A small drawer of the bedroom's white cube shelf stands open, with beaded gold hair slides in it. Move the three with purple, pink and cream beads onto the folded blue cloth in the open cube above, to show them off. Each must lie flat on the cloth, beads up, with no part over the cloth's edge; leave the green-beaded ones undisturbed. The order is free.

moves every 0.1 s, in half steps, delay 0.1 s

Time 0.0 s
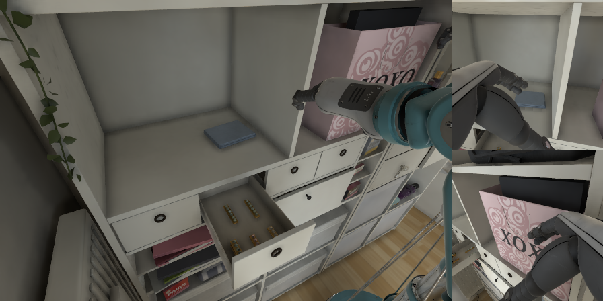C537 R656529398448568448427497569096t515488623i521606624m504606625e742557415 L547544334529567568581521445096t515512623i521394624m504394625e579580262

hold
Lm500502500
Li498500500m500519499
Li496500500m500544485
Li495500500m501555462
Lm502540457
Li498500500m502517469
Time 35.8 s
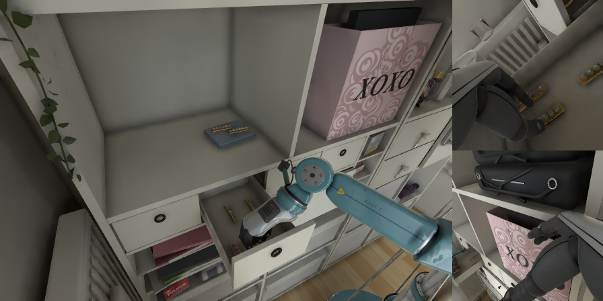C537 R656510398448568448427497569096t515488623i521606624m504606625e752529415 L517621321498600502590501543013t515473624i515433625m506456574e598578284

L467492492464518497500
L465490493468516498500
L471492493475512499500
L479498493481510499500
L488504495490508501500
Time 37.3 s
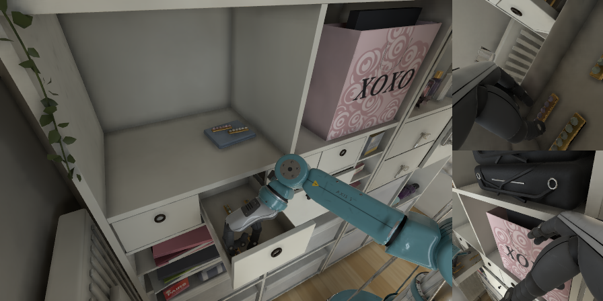C537 R656510398448568448427497569096t515488623i521606624m504606625e752529415 L509624316498596472596510526016t515475624i515432625m506456574e587574286

L499516496
L499508498
hold
hold
Lt501497500i500503500
Lt501495500i500505500
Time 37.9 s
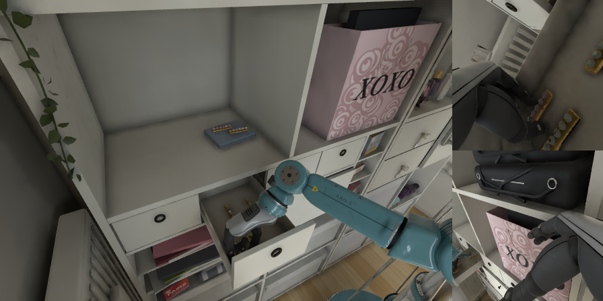C537 R656510398448568448427497569096t515488623i521606624m504606625e752529415 L508626316498596472596510525016t514475624i515432625m506456574e587574286

Li500505500
Lt501495500i500505500
Lt500496500i500505500
Lt500496500i500505500
Lt501496500i501506500
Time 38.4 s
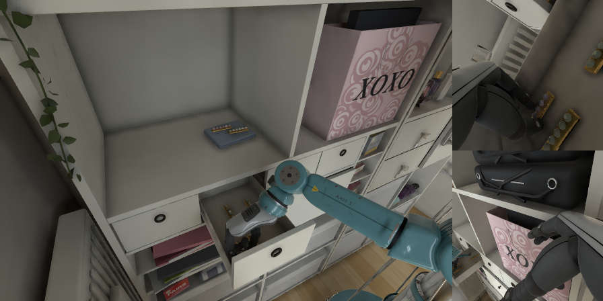C537 R656510398448568448427497569096t515488623i521606624m504606625e752529415 L508626316498596472596510525007t514470624i516439626m506456574e587574286

Lt501500500i500502500
Lt502496499i501504498m500500499
Lt501491498i501508497m500500497
hold
Lm500500497
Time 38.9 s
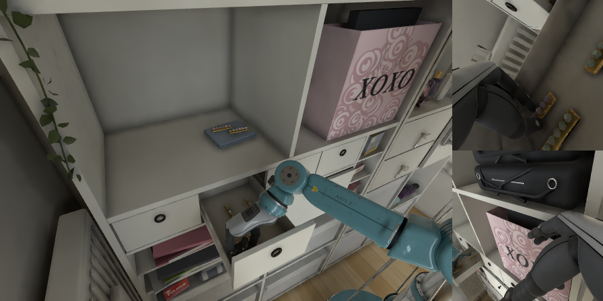C537 R656510398448568448427497569096t515488623i521606624m504606625e752529415 L508626316498596472596510525005t514469624i516442625m506456572e588574286

Lt502492498m500500497
Lm500500497
Lm500500497
hold
L498498501m500500497
L499490502
L497472505500502500500t502493498i501506498m500500497e492494492
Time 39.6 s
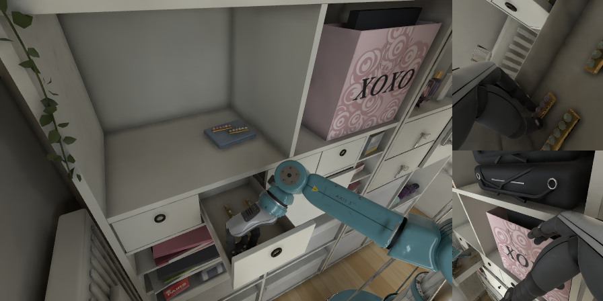C537 R656510398448568448427497569096t515488623i521606624m504606625e752529415 L508626316498596472596510525005t514469624i516442625m506456567e587574286

L496456509500508500500t501495499i500503499
L495440518498518499500t501496499m500500501
L495426526495534497500
L496414538493546496500m500500502
L495406551489554497500
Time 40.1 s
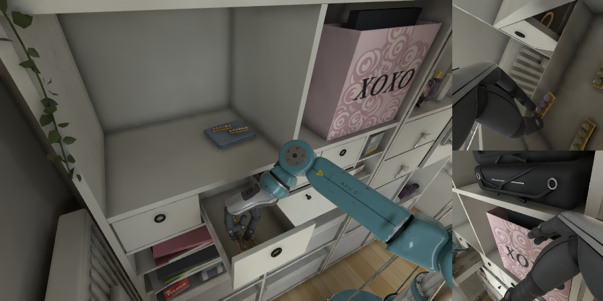C537 R656510398448568448427497569096t515488623i521606624m504606625e752529415 L507612321494595471599509508005t515469624i516441625m506456566e584572283

L495406564487556497500e447470488
L493412574487560497500
L492424583489560499500t501495499i501505499m500500501
L486438593495562497500t501494498i501506498m499500500
L484454600498560494500t501493498i501507498m500500499
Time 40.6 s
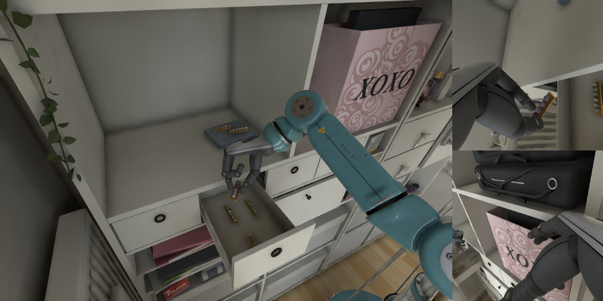C537 R656510398448568448427497569096t515488623i521606624m504606625e752529415 L505589339478592468590506456005t515469624i516441626m506456567e572565281

L481468607502558491500t501492498i501507498m500500498
L483482612504556491500i501507498m500500497
L486490614506552490500
L491496610506546490500m500499498
L497498604508538490500
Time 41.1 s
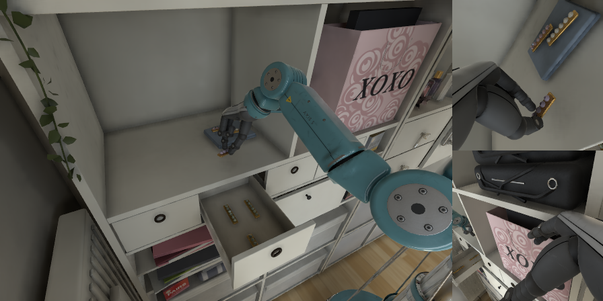C537 R656510398448568448427497569096t515488623i521606624m504606625e752529415 L501583367472594481558501419005t515468624i516442625m506456564e560557293

L501502593506532492500
L503504578507526494500
L504508559505520495500
L505510540503512497500t501493498i501506498
L504510524502506499500t501496499i501504499m500501501
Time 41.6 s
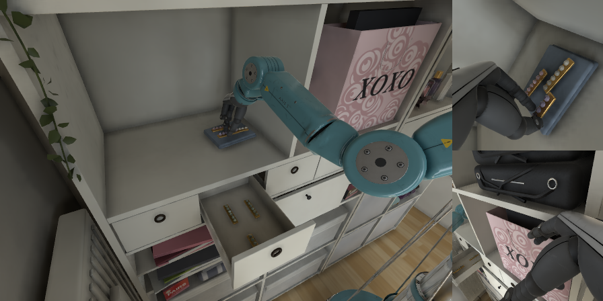C537 R656510398448568448427497569096t515488623i521606624m504606625e752529415 L501584388475596491537501407005t515468624i516442625m506455563e557552309

L501504510502502499500m500501502
Lm500501503
Li500504499m500500503
hold
L500502500
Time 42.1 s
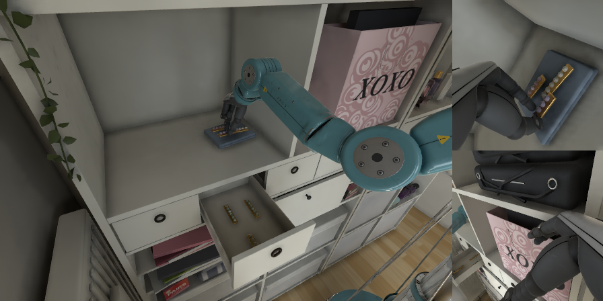C537 R656510398448568448427497569096t515488623i521606624m504606625e752529415 L501585390475597492535501406005t515469624i516441626m506456567e557552312

L500508500502500501500
L499514502504500501500
L499516502504500501500
L499516502
L501514502
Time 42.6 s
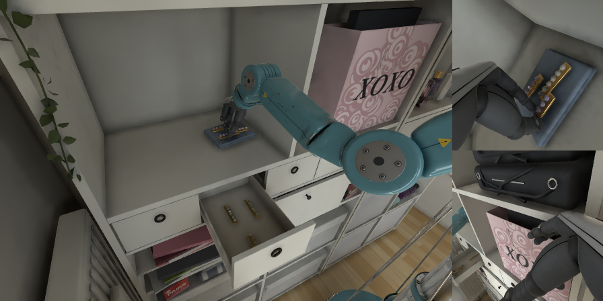C537 R656510398448568448427497569096t515488623i521606624m504606625e752529415 L501587390474597494535504406005t515469624i516441626m506456567e558553311

L501510502t500497499i500503499
L500506500t500499500i500501500
L500502500t500501500i500499500
Lt500501500i500498500
Lt500502500i500498500
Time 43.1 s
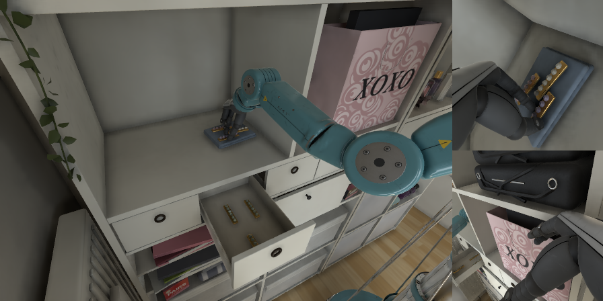C537 R656510398448568448427497569096t515488623i521606624m504606625e752529415 L501589391474597495535504406007t515470624i516440626m506456567e559554311

Lt500502500i499497500
Lt500505500i499494500m500500501
Lt501505500m500500502
Lm500500502
Lt501501500m500500502
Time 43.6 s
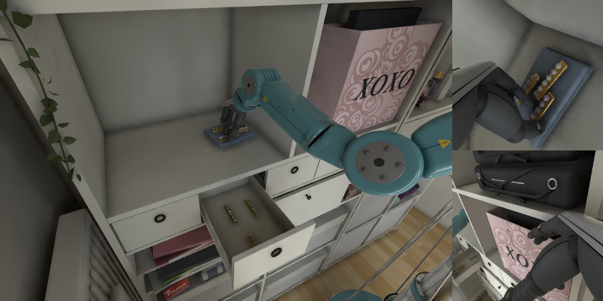C537 R656510398448568448427497569096t515488623i521606624m504606625e752529415 L501589391474597494535504406015t515475624i515434626m506455569e559554311

Lt500499500m500500502
Lt500497500m500500502
Lm500500502
Lm500500502
hold
Lm500500502
hold
Lt500499500m500501501
hold
L500494500
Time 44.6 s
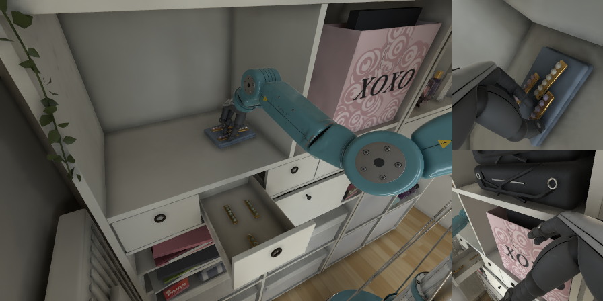C537 R656510398448568448427497569096t515488623i521606624m504606625e752529415 L501589391474597494535504406013t515473624i515433626m507456574e559554311

L500480500t500499500
L499470490504496501500
L498470469511486501500
L499480442517474502500t500501500
L498492418523464502500
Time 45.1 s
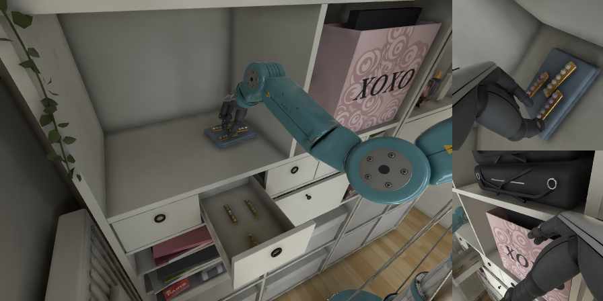C537 R656510398448568448427497569096t515488623i521606624m504606625e752529415 L501584387474597498541509409012t515472624i515433626m507457574e558554308

L502504402528456503500
L509510396527450501500
L516514398525446499500e581556440
L522518405524444496500
L527524408521442492500
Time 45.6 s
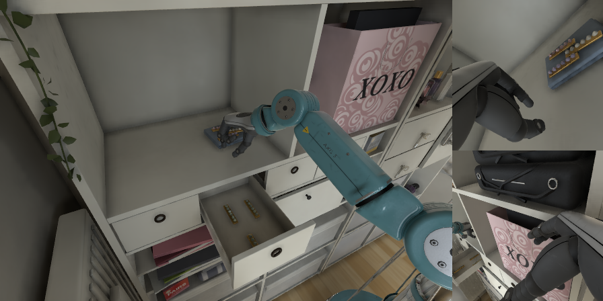C537 R656510398448568448427497569096t515488623i521606624m504606625e752529415 L503585362472595509574528438013t515473624i515433626m507457574e571566287

L532530412518442489500
L536536418517442485500
L537542422514442482500
L535552424511444478500e570522512
L532560429508444475500e545510498
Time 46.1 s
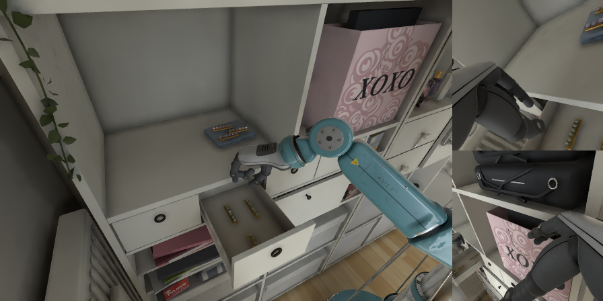C537 R656510398448568448427497569096t515488623i521606624m504606625e752529415 L511593340478597512596524487013t515473624i515433626m507457574e594576284

L527568432505446474500e519502486
L520572438503450472500e506500490
L513570449501456475500e498500499
L509562464502462479500e492498500
L506550476502468485500e493500506
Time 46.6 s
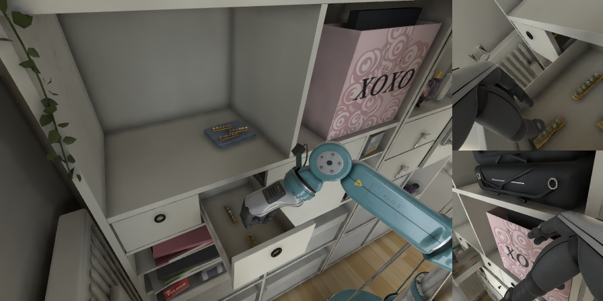C537 R656510398448568448427497569096t515488623i521606624m504606625e752529415 L518610324495599510595501531013t515473624i515433626m507457574e600578282

L505538486502476491500e499502513
L502524493501484496500
hold
hold
hold
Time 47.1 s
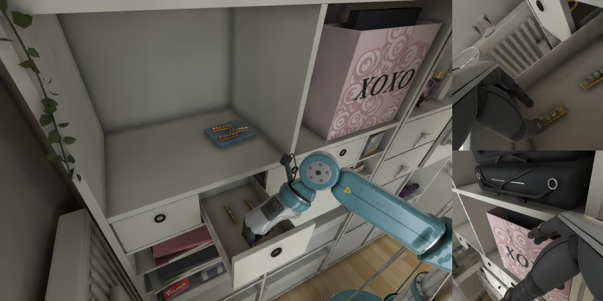C537 R656510398448568448427497569096t515488623i521606624m504606625e752529415 L519617322500599511589495546013t515473624i515433626m507457574e600578284

L501514502494504502500
L499530504490506503500
L499538504492504502500
L501536504495502504500
L501528502e499500496
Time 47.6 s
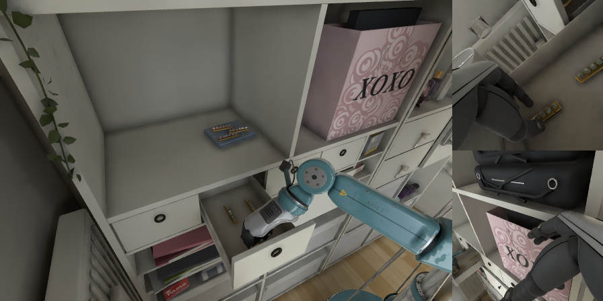C537 R656510398448568448427497569096t515488623i521606624m504606625e752529415 L518623322498600506590499544013t515473624i515433626m507457574e600578285

L500520500e493496489
L500510500
hold
hold
Lt500495500i501507500
hold
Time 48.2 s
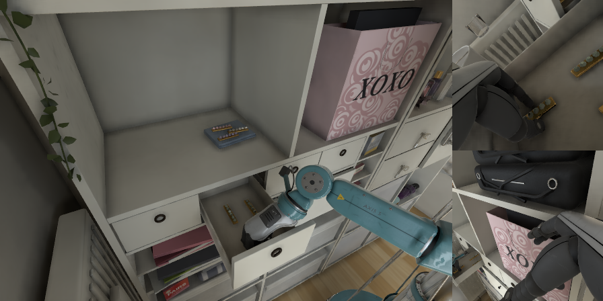C537 R656510398448568448427497569096t515488623i521606624m504606625e752529415 L518627322497600505590500543013t515473624i515433626m507457574e600578284

Lt500495500i501507499
Lt500496500i501507500
Lt500500499i500502500
Lt500496499i501505498
Lt500492497i501508496m500500497
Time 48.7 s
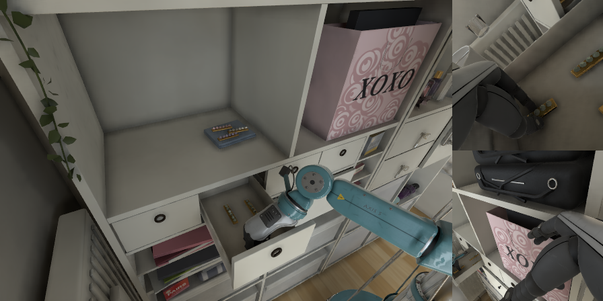C537 R656510398448568448427497569096t515488623i521606624m504606625e752529415 L518627322497600505590500543005t515469624i516441626m507457574e600578284

hold
Lt501491498i501507498m500500497
Lt501492498m500500497
Lm500500497
Lm500500497
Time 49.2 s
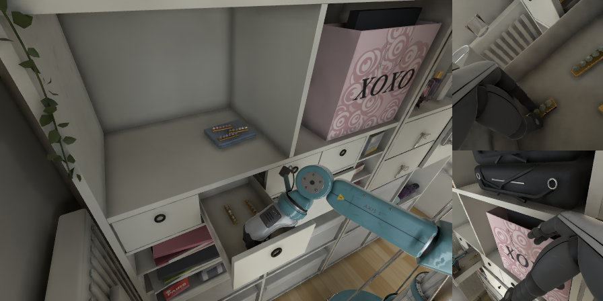C537 R656510398448568448427497569096t515488623i521606624m504606625e752529415 L519627322497600505590500543004t515468624i516441625m507456570e600578284

hold
Lm500500497
L500492500
L500484500m500500497
L497476497
L490472494499498502500
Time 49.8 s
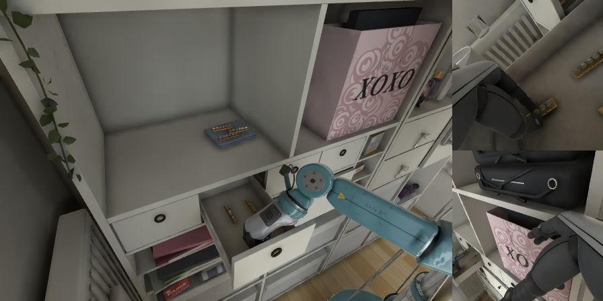C537 R656510398448568448427497569096t515488623i521606624m504606625e752529415 L518625322497600506590500543004t515468624i516441625m507456565e600578284

L476476490497496505500m500499498
L462486483496494507500
L457500481494494508500
L462514481496494507500
L476522488497496505500
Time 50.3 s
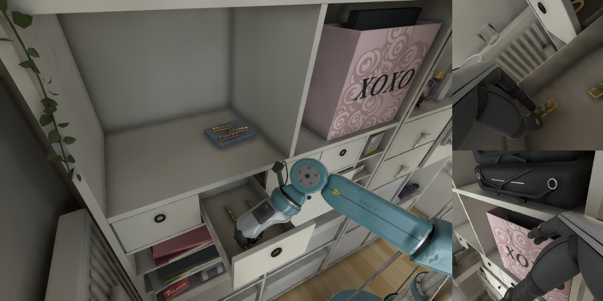C537 R656510398448568448427497569096t515488623i521606624m504606625e752529415 L512621319493600502588505546004t515468624i516441625m507455563e596577284

L488526493
L496522499
L498514499t501494499i501506499
Lt500498500i500502500
L500502500t500501500i500499500
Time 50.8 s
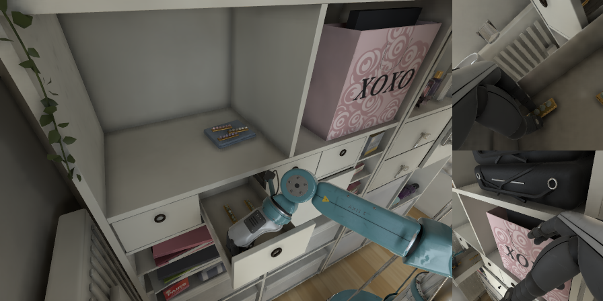C537 R656510398448568448427497569096t515488623i521606624m504606625e752529415 L508626317491600501587508548005t515468624i516441626m507455563e594577286

Lt500501500
Lt500502499i500498499
L500500500t500502500i500498500
Lt500504500i499496500
Lt500502500i499496500m500501503
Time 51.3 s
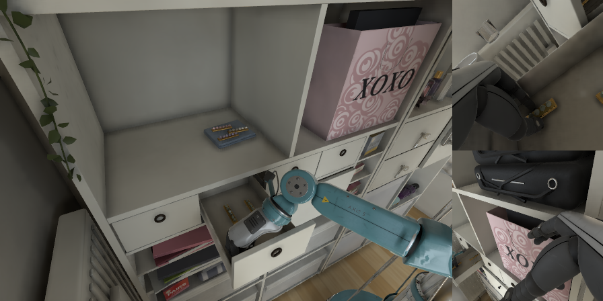C537 R656510398448568448427497569096t515488623i521606624m504606625e752529415 L508626317491600501587508548008t515470624i516439625m507455562e594577286

Lm500501504
Li500498500m499501508
Lm499500505
hold
Lm500500502
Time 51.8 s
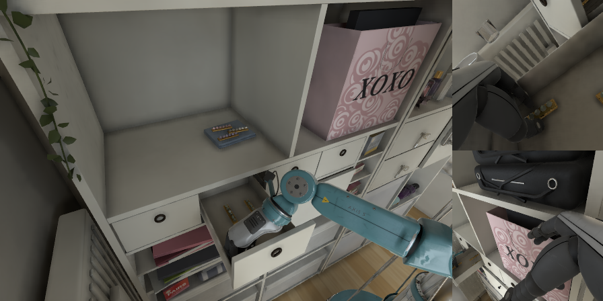C537 R656510398448568448427497569096t515488623i521606624m504606625e752529415 L508626317491600501587508548012t515472624i515434626m506457569e594577286

Lm500500502
Lm500500502
Lm500500502
L502494501m500500502
L505484503m500500502
L507470502499500502500
L509458502494500508500e505500488
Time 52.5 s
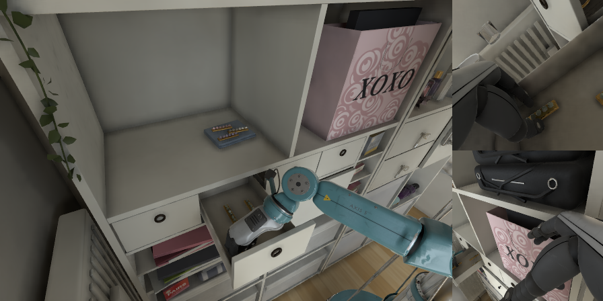C537 R656510398448568448427497569096t515488623i521606624m504606625e752529415 L508624318490600501587508548012t515472624i515434626m506457573e595577286

L506444498490498515500
L498430494487498522500
L494420491489500520500t500506501i500494500
L492414488491500513500t500512501i500489500
L491412488t500514500i500487500e476490490
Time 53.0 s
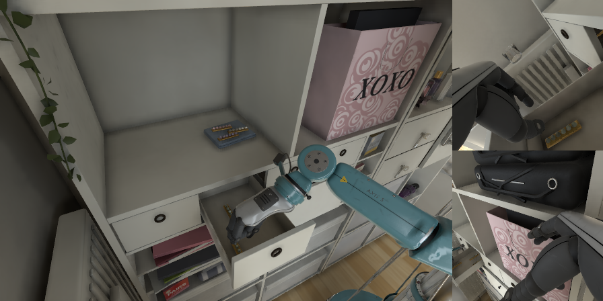C537 R656510398448568448427497569096t515488623i521606624m504606625e752529415 L508607316476597492585524547016t515475624i515431626m506457574e596577283

L491416488e467488494
L491424488499500498500
L493436489
L494448493
L495462495498500501500
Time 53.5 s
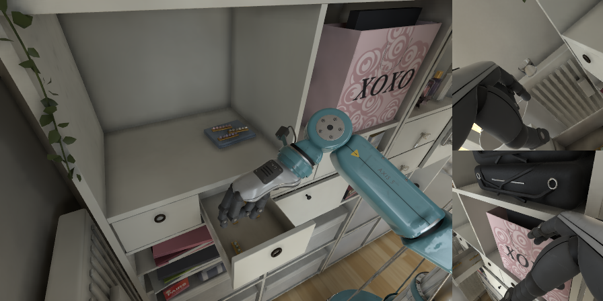C537 R656510398448568448427497569096t515488623i521606624m504606625e752529415 L506587313476597491585525547034t515487624i515420626m506457574e589574282

L497476497
hold
hold
hold
hold
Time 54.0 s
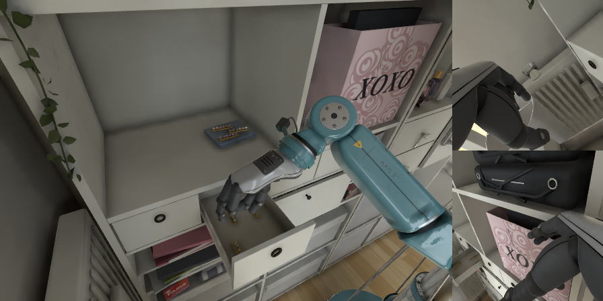C537 R656510398448568448427497569096t515488623i521606624m504606625e752529415 L506583312476597491585526547034t515487624i515420626m506457574e587573282

hold
hold
hold
hold
hold
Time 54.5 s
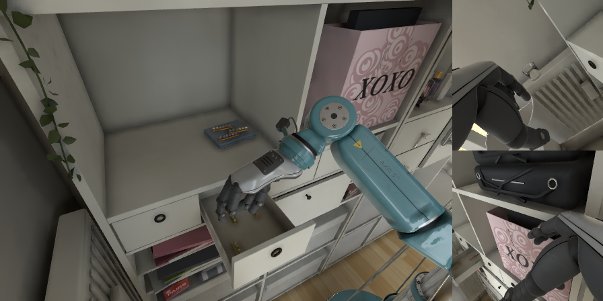C537 R656510398448568448427497569096t515488623i521606624m504606625e752529415 L505583312475596491585526547034t515487624i515420626m506457574e587573282

done
